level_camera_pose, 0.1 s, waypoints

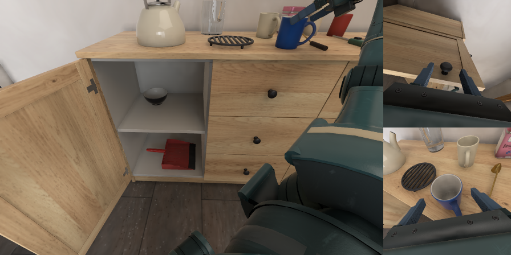R 370 49 642, -44 59 68, 84 -1 55, 110. L -538 284 171, 45 0 89, 0 -100 0, 63. Camera 963, 0 61 79, 100 0 0
R592512410456559568584499555110 L366571293545500589500400500063

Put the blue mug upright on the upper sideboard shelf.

R587519419457559568584499554100 L358571282546500589499400500063
